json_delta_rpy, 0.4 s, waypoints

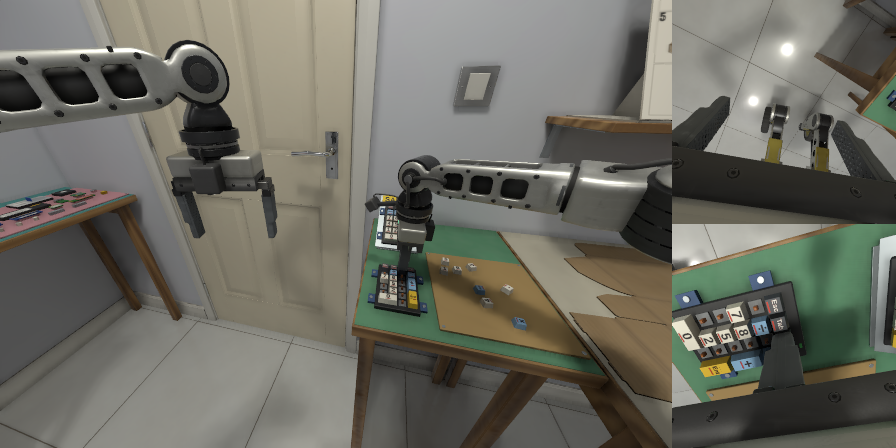R 533 -154 30, 1 0 -100, 97 -24 1, 0. L 446 164 173, 0 0 -100, 0 -100 0, 110. Base. Camera 129 0 356, 88 0 -48, 0 -100 0

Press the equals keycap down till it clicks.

{"right": {"position": {"x": 2.2, "y": -34.0, "z": 21.5}, "rotation": {"roll": 0.0, "pitch": 0.5, "yaw": 0.1}, "grip": 0.24}, "left": {"position": {"x": 1.7, "y": -0.2, "z": -0.5}, "rotation": {"roll": 0.0, "pitch": 0.1, "yaw": 0.0}}, "base": {"forward": 0.2, "left": 0.1, "turn_left": 0.0}}
